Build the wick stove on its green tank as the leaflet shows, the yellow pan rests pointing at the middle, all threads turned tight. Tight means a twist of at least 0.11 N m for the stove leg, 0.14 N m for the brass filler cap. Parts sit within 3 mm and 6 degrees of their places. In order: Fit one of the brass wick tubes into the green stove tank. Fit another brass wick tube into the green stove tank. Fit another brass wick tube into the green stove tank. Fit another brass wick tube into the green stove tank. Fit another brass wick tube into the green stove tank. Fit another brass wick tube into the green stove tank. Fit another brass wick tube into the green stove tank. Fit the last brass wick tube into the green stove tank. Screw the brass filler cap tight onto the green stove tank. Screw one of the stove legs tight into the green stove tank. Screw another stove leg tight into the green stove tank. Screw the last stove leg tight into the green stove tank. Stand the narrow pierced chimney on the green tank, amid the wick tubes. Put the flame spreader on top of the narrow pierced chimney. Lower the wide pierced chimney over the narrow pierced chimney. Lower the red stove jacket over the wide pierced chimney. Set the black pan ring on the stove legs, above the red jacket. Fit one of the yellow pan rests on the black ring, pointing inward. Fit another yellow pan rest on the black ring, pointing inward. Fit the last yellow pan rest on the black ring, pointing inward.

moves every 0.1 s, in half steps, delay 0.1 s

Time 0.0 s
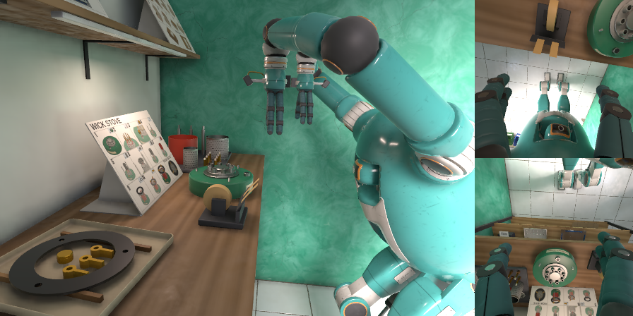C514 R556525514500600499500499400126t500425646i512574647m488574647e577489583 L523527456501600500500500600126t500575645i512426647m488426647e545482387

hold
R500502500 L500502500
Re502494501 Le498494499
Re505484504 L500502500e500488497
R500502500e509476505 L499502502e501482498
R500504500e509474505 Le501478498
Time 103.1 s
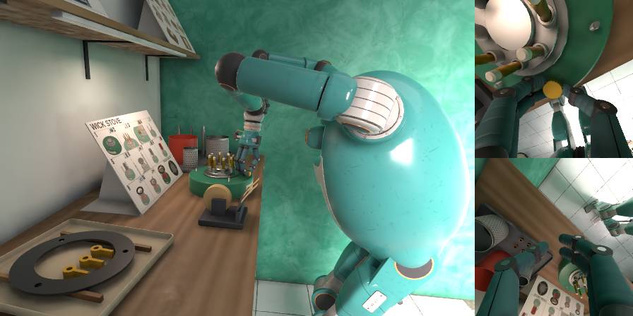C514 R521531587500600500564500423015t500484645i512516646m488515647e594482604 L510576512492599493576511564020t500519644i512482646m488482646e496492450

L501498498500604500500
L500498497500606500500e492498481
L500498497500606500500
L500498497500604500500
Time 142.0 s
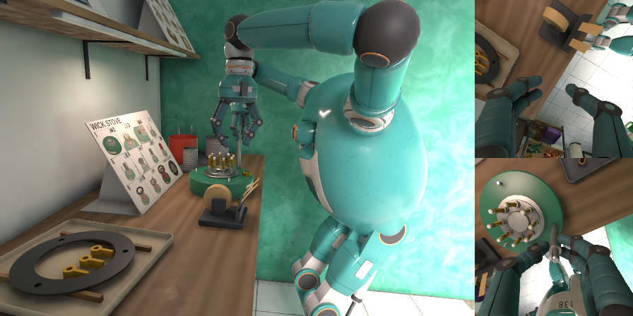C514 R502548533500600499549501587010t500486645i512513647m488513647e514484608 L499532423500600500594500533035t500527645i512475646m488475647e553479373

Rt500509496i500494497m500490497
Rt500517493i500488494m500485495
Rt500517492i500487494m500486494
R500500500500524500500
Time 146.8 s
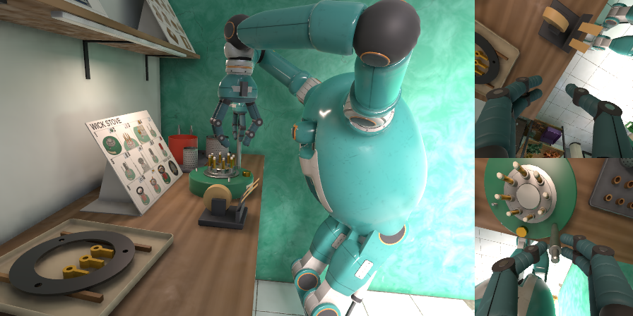C514 R502548533500600499477501597019t500481645i512518646m488518647e521465603 L499532423500600500594500533035t500527645i512475646m488475647e553478373

R500500500500406500500
R502500501500398500500
R502500501500396500500e495514506
R499500502499396502500
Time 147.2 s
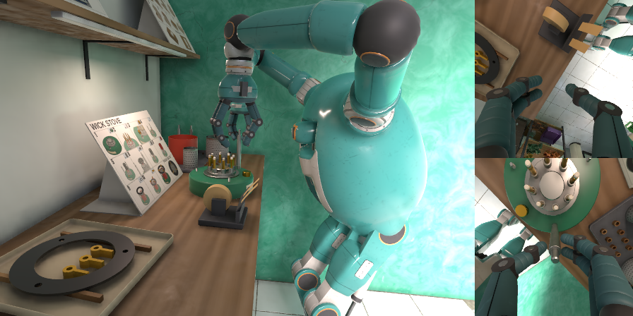C514 R503548533500600499414501551020t500481645i512518647m488518647e519468604 L499532423500600500594500533035t500527645i512475646m488475647e553479373

R499500502499396502500
R500500503500396500500e496512505
R500500500500396500500
R500500500500396500500
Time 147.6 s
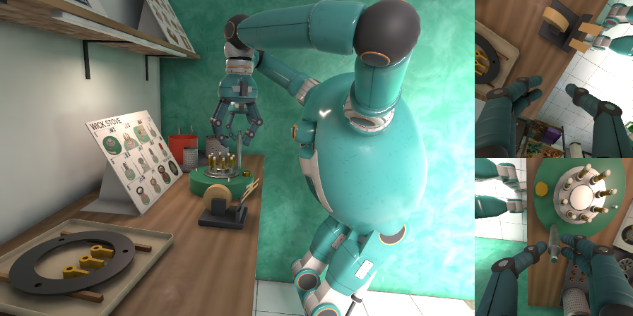C514 R503548533500600499401500484020t500481645i512518647m488518647e519471606 L499532423500600500594500533035t500527645i512475646m488475647e553478373

R499502502500396500500e496512505
R499500502500396500500
R500500500500396500500
R500500500499394502500e497510500
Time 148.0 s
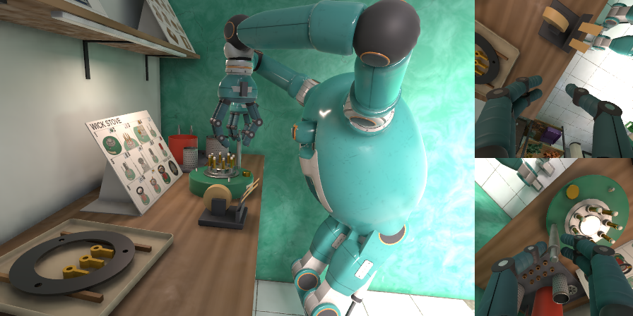C514 R503548534501600499442499419020t500481645i512518647m488518647e518473607 L499532423500600500594500533035t500527645i512475646m488475647e553478373

R497500500499396502500
R499500502500396500500
R499500502502396501500
R498500499500396500500e494510498
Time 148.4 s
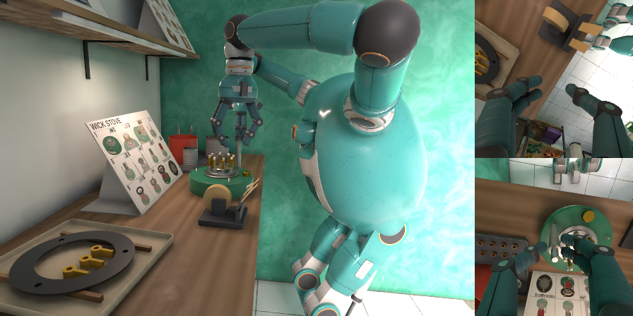C514 R502548534500600499527499404020t500481645i512518647m488518647e517477608 L499532423500600500594500533035t500527645i512475646m488475647e553479373

R498500499500396500500
R498500499500396500500
R500502500500396500500e498508503
R500500500500396500500
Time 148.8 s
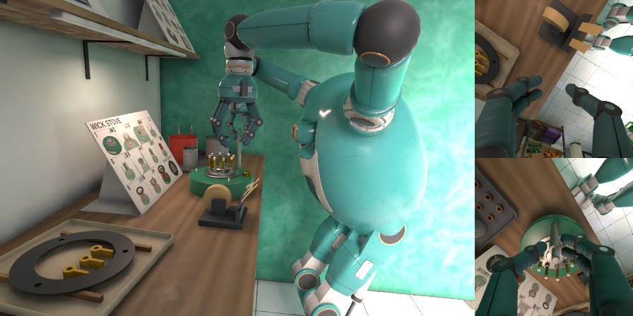C514 R502548533501600498588499452020t500481645i512518647m488518647e516479608 L499532423500600500594500533035t500527645i512475646m488475647e553479373

R500500500502396501500
R500500497499396502500e496510499
R500500497500396500500
R500500500500396500500
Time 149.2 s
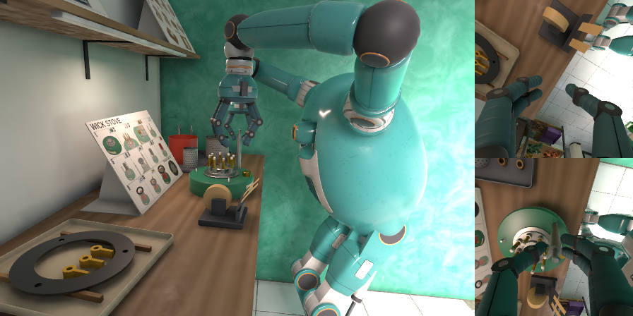C514 R502548533500600498598500520020t500481645i512518647m488518647e515481608 L499532423500600500594500533035t500527645i512475646m488475647e553479373

R500500500500396500500e496510502
R501500498500396500500
R501500498500420500500
R500500500500462500500
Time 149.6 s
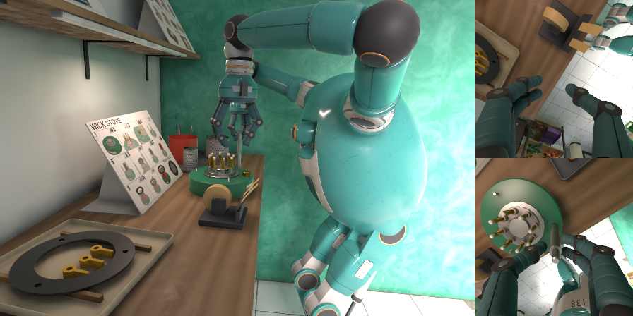C514 R502548533501600499552501585020t500481645i512518647m488518647e514485608 L499532423500600500594500533035t500527645i512475646m488475647e553479373

hold
R500500500
hold
Rt500504500i500495500m500495500
hold
Rt500504500i500495500m500495500
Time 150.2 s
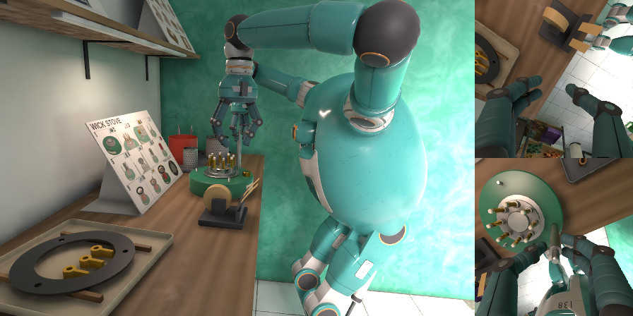C514 R502548533500600499549501587019t500482645i512517647m488518647e514485608 L499532423500600500594500533035t500527645i512475646m488475647e553479373

Rt500504500i500495500m500495500
Rt500504500i500495500m500499500
Rt500499500i500495500
Rt500504498i500497498m500495498
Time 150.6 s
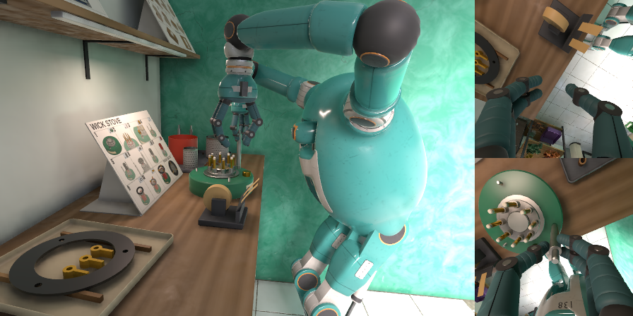C514 R502548533500600499549501587010t500485646i512511647m488514647e514485608 L499532423500600500594500533035t500527645i512475646m488475647e553479373

Rt500513494i500490495m500487495
Rt500518492i500488494m500485494
hold
R500498500500522500500m500486494
R500500500500564500500m500485494e504486501
R500500500500590500500t500517492i500489495
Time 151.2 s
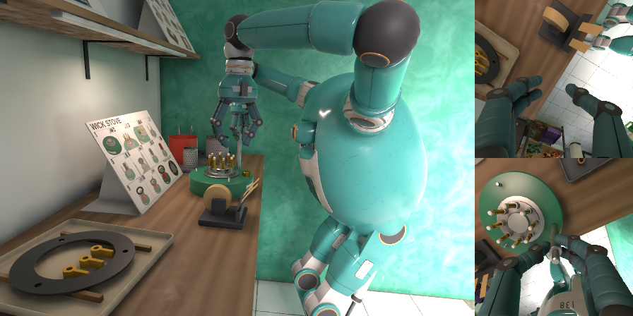C514 R502548533500600499560501580006t500487645i512509646m488512647e514484608 L499532423500600500594500533035t500527645i512475646m488475647e553479373

R500500500500598500500m500484493
R500500500500600500500t500518491i500487495m500483493
R500500500500600500500t500520490i500486494m500481492e508486499
R500500500500600500500t500521489i500485493m500480491
